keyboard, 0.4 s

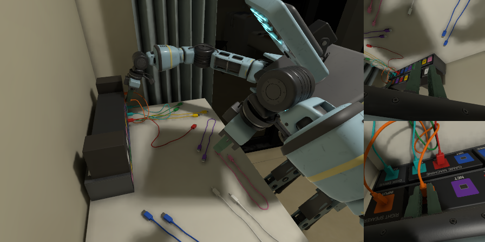R -283 515 972, -39 92 -10, 24 0 -97, 11. L 88 339 397, -39 86 32, -63 0 -78, 14. Base. Camera 1433, -1 56 83, 100 2 0

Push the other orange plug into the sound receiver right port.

R> d11 w4 z13 B 1 0 0.1
